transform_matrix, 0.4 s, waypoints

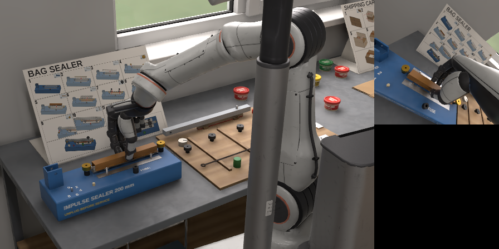R 543 209 99, 0 0 -100, 99 13 0, 19, tips 21 45 176, 34 85 178, 9 86 178, -14 60 80, -31 60 72. Base. Camera -729 631 887, 80 -39 -47, -43 -90 1
matrix: -0.134 0.991 -0.003 0.543 0.991 0.134 -0.002 0.209 -0.002 -0.003 -1.000 0.099; gripper: 0.019; thumb: 0.021 0.045 0.176; index: 0.034 0.085 0.178; middle: 0.009 0.086 0.178; ring: -0.014 0.060 0.080; little: -0.031 0.060 0.072
base: 0.000 0.000 0.000

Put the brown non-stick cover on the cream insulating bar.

matrix: -0.134 0.991 0.000 0.544 0.991 0.134 0.000 0.209 0.000 -0.001 -1.000 0.087; gripper: 0.004; thumb: 0.022 0.057 0.173; index: 0.033 0.080 0.177; middle: 0.008 0.079 0.175; ring: -0.015 0.060 0.079; little: -0.031 0.059 0.072
